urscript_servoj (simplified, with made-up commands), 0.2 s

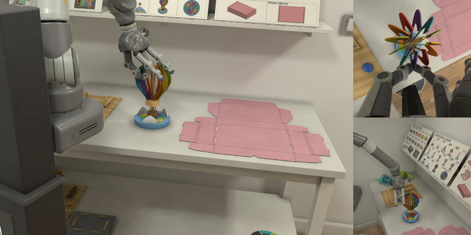R joints -49 13 -40 125 -16 41 98, 520 44 220, 20 -16 -97, -9 -99 15, 0, tips 0 -8 174, 30 124 156, 0 12 176, -30 126 156. Torso joints 780. Base. Camera -609 -752 666, 80 45 -41, 51 -86 5
servoj([-0.8577, 0.2302, -0.6992, 2.1804, -0.2706, 0.7089, 1.7136])
rq_move(255)
set_thumb([0.000, -0.008, 0.174])
set_index([0.030, 0.124, 0.156])
set_middle([0.000, 0.012, 0.176])
set_ring([-0.030, 0.126, 0.156])
set_torso([0.780])
set_base([0.000, 0.000, 0.0000])

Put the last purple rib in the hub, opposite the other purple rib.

servoj([-0.8551, 0.2360, -0.6980, 2.1836, -0.2649, 0.6964, 1.7167])
set_thumb([0.000, 0.004, 0.168])
set_index([0.030, 0.124, 0.157])
set_middle([0.000, -0.003, 0.170])
